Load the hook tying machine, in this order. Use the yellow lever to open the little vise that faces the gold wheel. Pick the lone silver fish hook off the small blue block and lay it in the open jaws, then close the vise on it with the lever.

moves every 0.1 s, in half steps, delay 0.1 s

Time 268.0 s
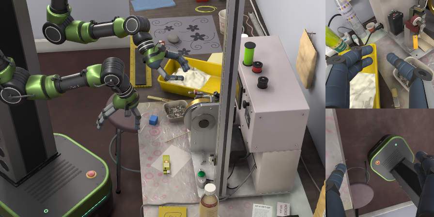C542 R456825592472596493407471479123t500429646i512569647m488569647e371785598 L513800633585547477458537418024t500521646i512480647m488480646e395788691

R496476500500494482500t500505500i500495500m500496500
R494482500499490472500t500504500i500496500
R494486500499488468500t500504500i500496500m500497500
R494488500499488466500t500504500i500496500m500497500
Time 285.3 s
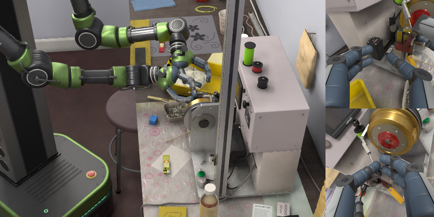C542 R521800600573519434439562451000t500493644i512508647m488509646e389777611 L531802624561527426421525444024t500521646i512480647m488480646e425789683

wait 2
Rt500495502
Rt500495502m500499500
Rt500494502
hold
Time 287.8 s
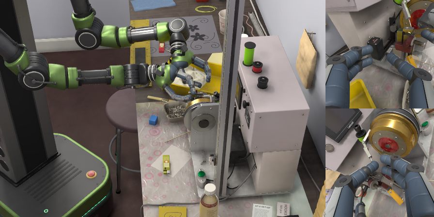C542 R519798599573519434439562451003t500490645i512509647m488510646e386779610 L531802624561527426421525444024t500521646i512480647m488480646e425789683

R502498504
R502496502
R502498502
R502498502
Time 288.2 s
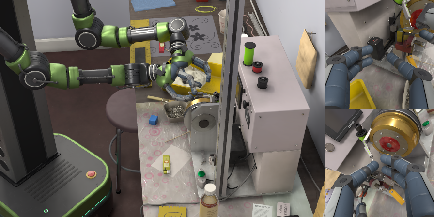C542 R520798600573519434439562451003t500490645i512510647m488510646e387778610 L531802624561527426421525444024t500521646i512480647m488480646e425789683

hold
hold
hold
hold
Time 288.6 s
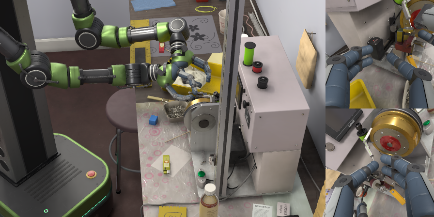C542 R521798600573519434439562451003t500490645i512510647m488510646e387778610 L531802624561527426421525444024t500521646i512480647m488480646e425789683

hold
R492496496 L484512498510492504500
R486496494 L470526499518482510500
R474494489 L458536503526472513500
R464490483 L456534507526468513500
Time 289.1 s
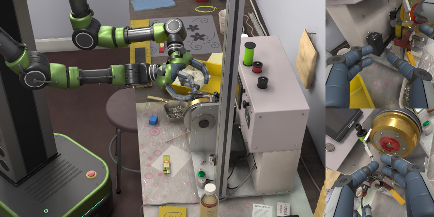C542 R520798599573519434439562451003t500490645i512510647m488510646e386778610 L529805624564534431423526441024t500521646i512480647m488480646e422790683

R453484473500498498500 L458532513524464511500
R447476465500494498500t500495500i500504500m500504500 L460528517522462509500
R443472451500492496500t500487500i500513500m500513500 L462526519520460508500
R441468439t500482500i500517500m500517500 L464520517518460504500
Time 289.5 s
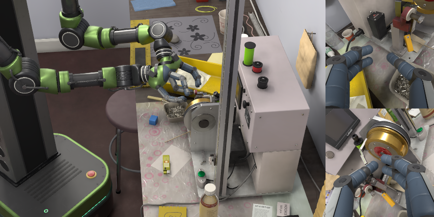C542 R512795595574518435440563450007t500487645i512512647m488512646e378782607 L522811626574548452435530430024t500521646i512480647m488480646e411790685

R444472431500496498500i500514500 L468512507514460498500
R452478431500496500500 L476504493508462492500
R462486437 L487508472502472488500
R473492445500498502500 L501518456498484488500
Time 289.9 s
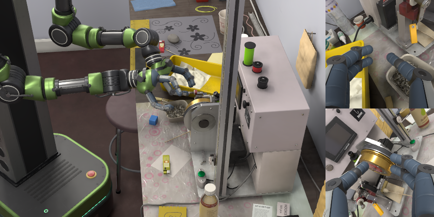C542 R504791583576518438443563448038t500471645i512527647m488527646e366787602 L518814627583550474453536420024t500521646i512480647m488480646e401790689

R483496464 L511534450
R492498482 L517542452500498498500
L515534456500502502500
L513518458
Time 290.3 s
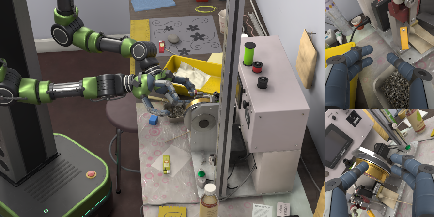C542 R501790577576519438442563448039t500471645i512528647m488527646e362788601 L520820619586546478459538417024t500521646i512480647m488480646e403790689

L511500462
L509492468
hold
L502494492
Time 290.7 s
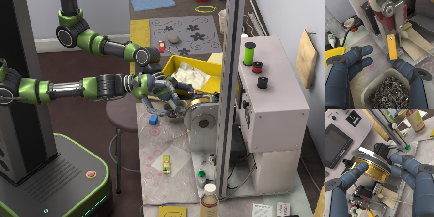C542 R501790577576519438442563448039t500471645i512528647m488527646e362788601 L522821613585547477457537418024t500521646i512480647m488480646e409790687

hold
hold
L494488500
L488480502
L480470506t500500499
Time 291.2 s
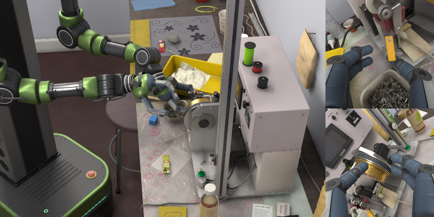C542 R501790577576519438442563448039t500471645i512528647m488527646e362788601 L522821613585547477457537418024t500521646i512480647m488480646e409790686

L478464509
L478466509t500500499
L482470508
L486474506
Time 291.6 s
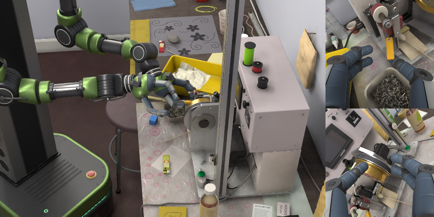C542 R501790577576519438442563448039t500471645i512528647m488527646e362788601 L519816614585547477457537418024t500521645i512480647m488480646e407790688

L490478504
L494486502t500499500
hold
hold
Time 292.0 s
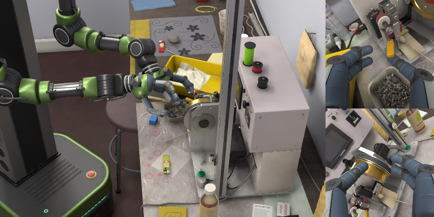C542 R501790577576519438442563448039t500471645i512528647m488527646e362788601 L518812615585547477457537418025t500522645i512480647m488480646e406790689

L488502506
L478508511
L466506517t500498500
L460498519502500500500
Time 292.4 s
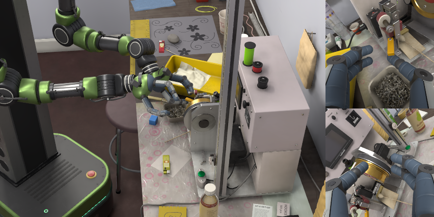C542 R501790577576519438442563448039t500471645i512528647m488527646e362788601 L517813615585547477457537418024t500522645i512480647m488480646e404790690

L460476521500500500500t500500501
L464456521498500498500t500501500
L469438523
L473430525
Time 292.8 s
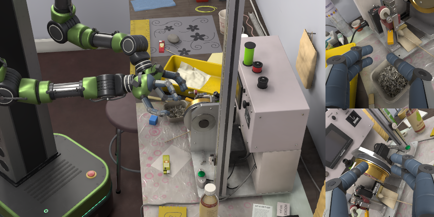C542 R501790577576519438442563448039t500471645i512528647m488527646e362788601 L510810619585547477457537418024t500521646i512480647m488480646e399789693

L477430527
L483438524502500500500
L488460518
hold
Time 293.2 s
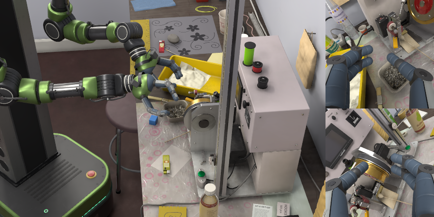C542 R501790577576519438442563448039t500471645i512528647m488527646e362788601 L506799623585546477457537417024t500521645i512480647m488480646e395788695

hold
L498498500
hold
hold
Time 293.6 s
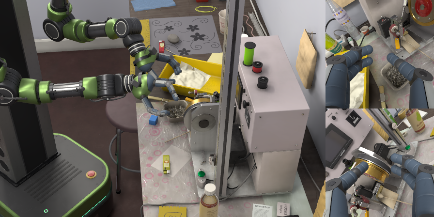C542 R501790577576519438442563448039t500471645i512528647m488527646e362788601 L506796624585547477457538418024t500521645i512480647m488480646e395788695

hold
hold
hold
hold
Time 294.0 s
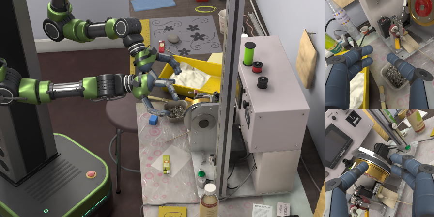C542 R501790577576519438442563448039t500471645i512528647m488527646e362788601 L506796624585547477457538418024t500521645i512480647m488480646e395788695

hold
hold
hold
hold
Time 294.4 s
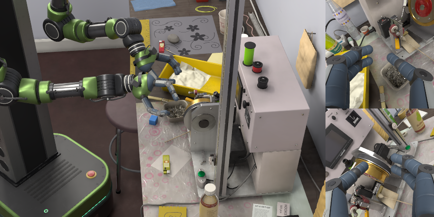C542 R501790577576519438442563448039t500471645i512528647m488527646e362788601 L506796624585547477457538418024t500521645i512480647m488480646e395788695

done
